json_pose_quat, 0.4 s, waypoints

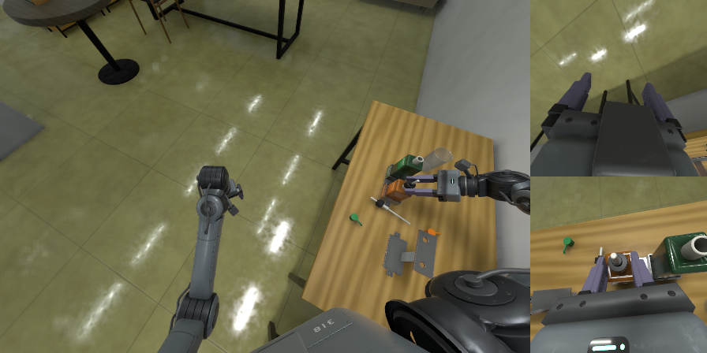R 237 -604 833, 52 48 -71, 68 -74 0, 42. L 462 31 768, 0 0 -100, 0 -100 0, 94. Camera 216 -23 1431, 39 -16 -91, -38 -92 0
{"right": {"position": [0.237, -0.604, 0.833], "rotation": [0.141, -0.861, -0.335, -0.356], "gripper": 0.042}, "left": {"position": [0.462, 0.031, 0.768], "rotation": [0.000, 1.000, 0.000, 0.001], "gripper": 0.094}}

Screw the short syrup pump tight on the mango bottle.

{"right": {"position": [0.239, -0.603, 0.836], "rotation": [0.063, -0.919, -0.357, -0.155]}}
